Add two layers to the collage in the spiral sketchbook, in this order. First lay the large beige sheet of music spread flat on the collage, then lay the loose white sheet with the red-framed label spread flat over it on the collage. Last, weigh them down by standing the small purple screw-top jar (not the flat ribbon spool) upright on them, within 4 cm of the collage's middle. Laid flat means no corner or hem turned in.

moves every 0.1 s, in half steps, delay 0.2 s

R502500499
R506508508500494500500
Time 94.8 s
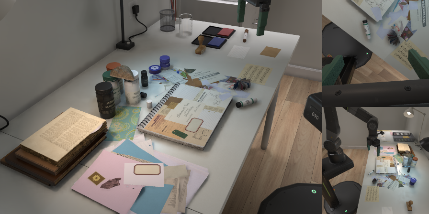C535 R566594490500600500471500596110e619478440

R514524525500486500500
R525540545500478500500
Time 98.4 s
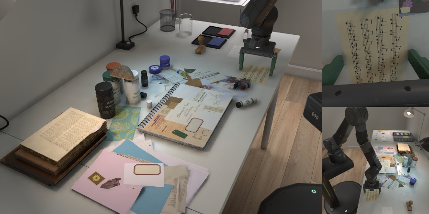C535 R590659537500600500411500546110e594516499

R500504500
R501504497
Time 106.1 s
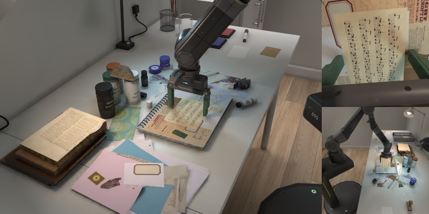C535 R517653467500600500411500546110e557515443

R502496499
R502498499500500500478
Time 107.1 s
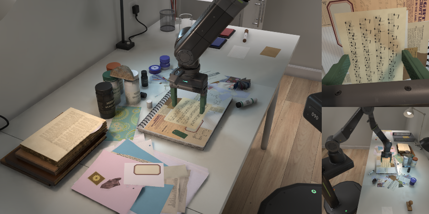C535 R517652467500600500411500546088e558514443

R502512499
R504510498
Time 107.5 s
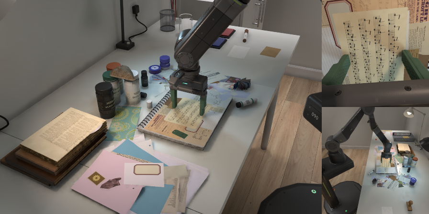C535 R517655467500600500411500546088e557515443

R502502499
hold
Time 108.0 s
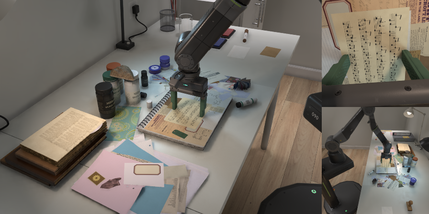C535 R517656467500600500411500546088e556516443

R497446484500526500500
R490450469500532500500
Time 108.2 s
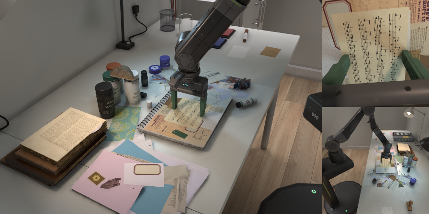C535 R517654467500600500413500549088e557515443

R481468449500534500500
R473486433500534500500
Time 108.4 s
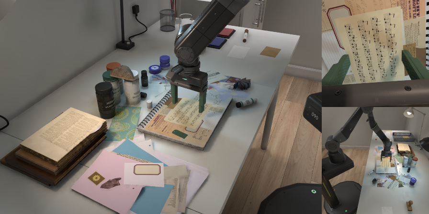C535 R517649465500600500418500557088e560511442

R471498423500534500500
R469502419500536500503
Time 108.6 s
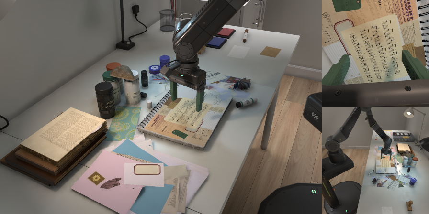C535 R515645460500600500426500567088e561509438

R468504418500536500500
R468504418501534502500
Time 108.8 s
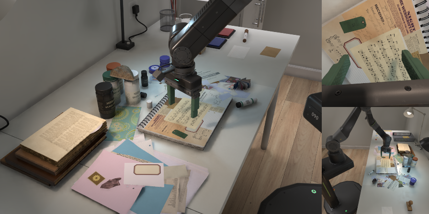C535 R511645452500600500435500576088e560510433

R468504418499534503500
R470504417498534501500
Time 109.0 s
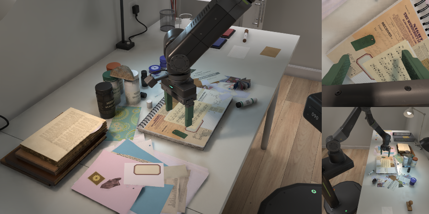C535 R507645443501600501446500584088e559511427

R468504418500534500500
R467504418500534500500
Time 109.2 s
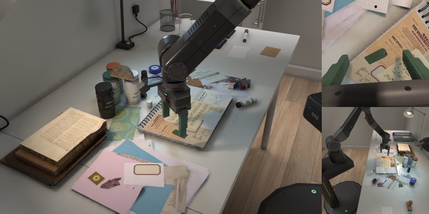C535 R504646434500600501458499591091e558513422

R469504419498536501500
R469504419498536501500
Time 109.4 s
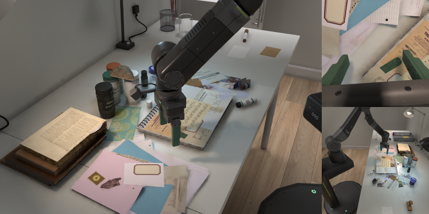C535 R500646425500600501470499595091e557515417

R469508419500534500500
R470514426500532500500
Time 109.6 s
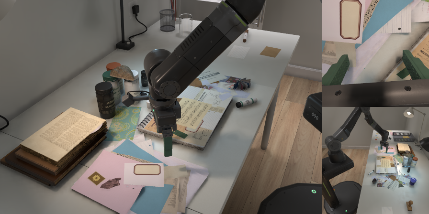C535 R496647417500600501483499599091e556517412

R480524448498522501500
R489530472499512503500
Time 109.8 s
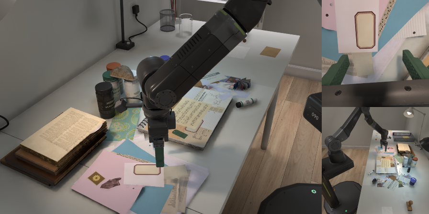C535 R493648408500600501496499600091e555520407

R497520488
hold
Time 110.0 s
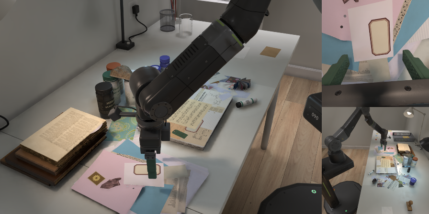C535 R490650401500600501506499600091e553524403

hold
hold
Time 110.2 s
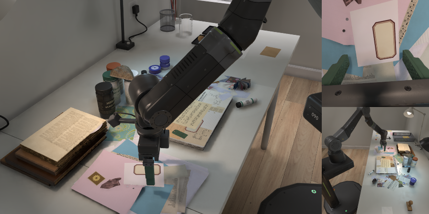C535 R490653400500600501508499600091e552526402

hold
hold
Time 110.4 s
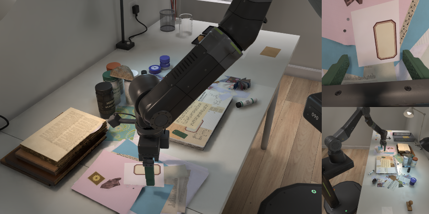C535 R490653400500600501508499600091e552526402

R503500503
hold
hold
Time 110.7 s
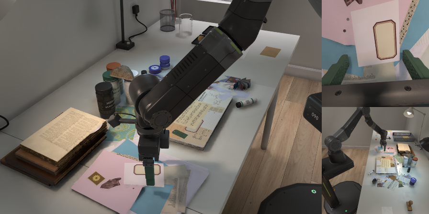C535 R490653400500600501507499600091e552526402

hold
R497506503
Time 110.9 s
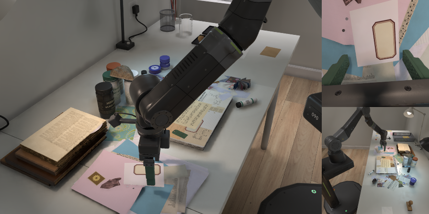C535 R490653400500600501507499600091e552526402

R494514507
R496518506
R501516502
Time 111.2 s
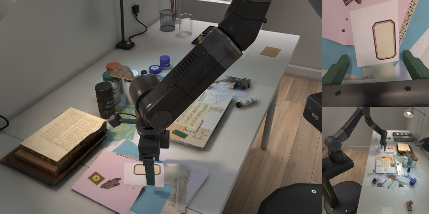C535 R489654400500600501507499600091e552526402

R502512499
R502508499
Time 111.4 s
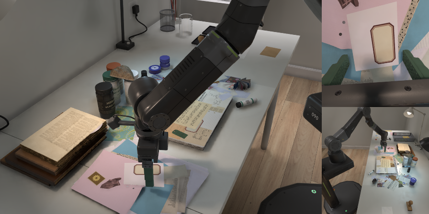C535 R489656401500600501507499600091e550528402

R501506502
R501504502
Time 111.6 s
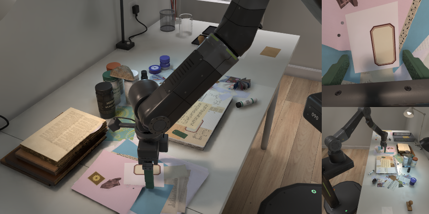C535 R489658401500600501507499600091e550529402

hold
hold
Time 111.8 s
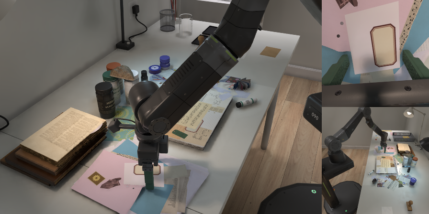C535 R489658401500600501507499600091e550529402

R502498499500500500479
hold
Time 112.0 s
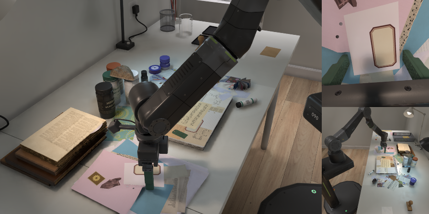C535 R489659401500600501507499600091e549530402

hold
hold
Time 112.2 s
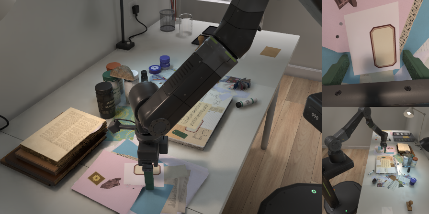C535 R489659401500600501507499600091e549530402

hold
hold
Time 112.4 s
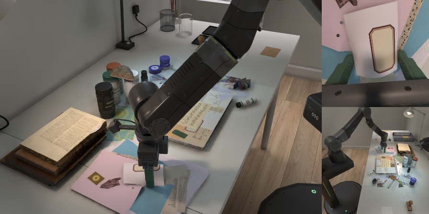C535 R489659401500600501507499600070e549530402

hold
hold
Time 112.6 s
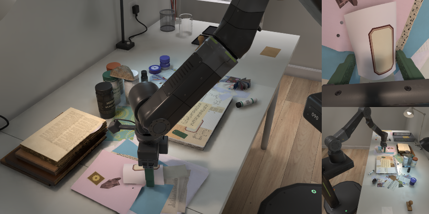C535 R489659401500600501507499600070e549530402

hold
R503498501500500500490
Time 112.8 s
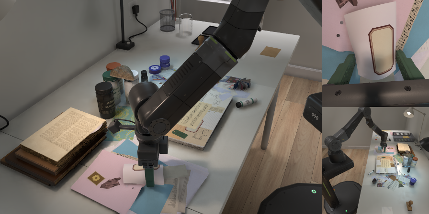C535 R489659401500600501507499600070e549530402

R503498501500500500490
R500498500500500500490
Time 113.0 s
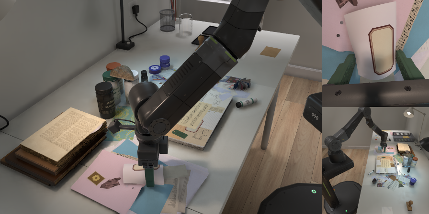C535 R489659401500600501507499600070e549530402

R500498500
hold
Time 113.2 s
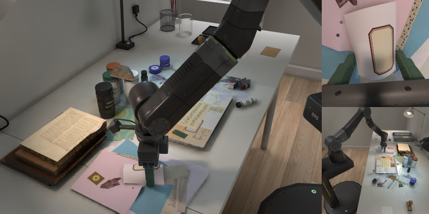C535 R489659401500600501507499600070e549530402

R503498501500500500490
R503498501500500500490
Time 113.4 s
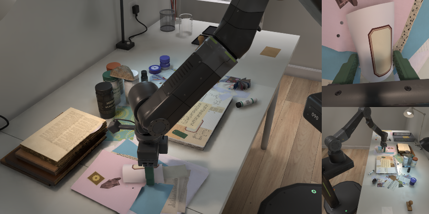C535 R489659401500600501507499600060e549530402

R502498499500500500490
hold
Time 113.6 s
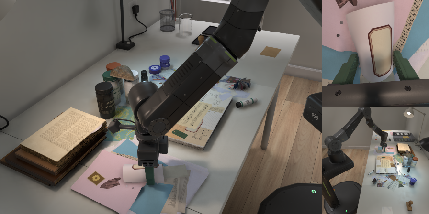C535 R489659401500600501507499600060e549530402

R500500500500500500493
hold
